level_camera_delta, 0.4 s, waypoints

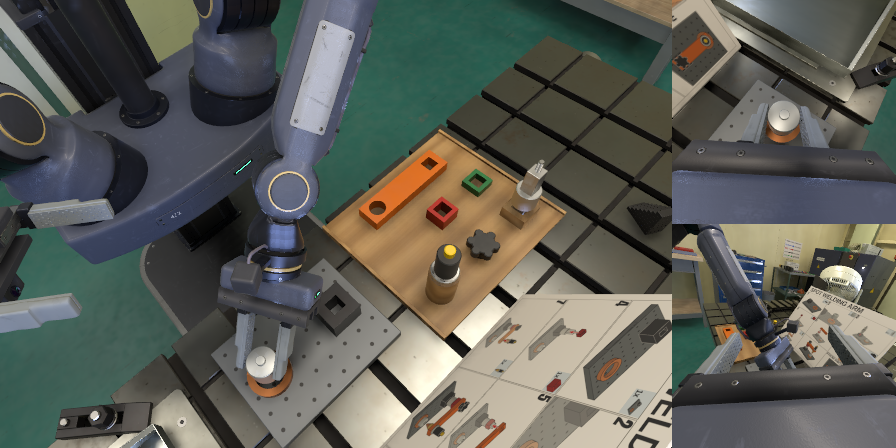R -264 340 190, 99 7 14, 16 -27 -95, 110. L -145 551 145, -22 70 -67, -95 0 31, 38. Camera 625, -8 85 52, 100 10 0

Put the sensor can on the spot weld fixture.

R500500500500500500500 L500508498500500500462
